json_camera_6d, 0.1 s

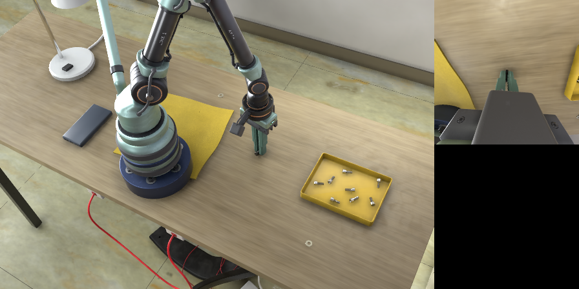R 107 10 1224, 10 62 78, 73 48 -48, 4. Camera 980, -11 -62 -78
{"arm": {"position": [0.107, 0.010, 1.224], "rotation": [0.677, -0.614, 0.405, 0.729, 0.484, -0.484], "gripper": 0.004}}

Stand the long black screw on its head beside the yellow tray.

{"arm": {"position": [0.107, 0.009, 1.223], "rotation": [0.696, -0.601, 0.392, 0.711, 0.500, -0.494], "gripper": 0.000}}
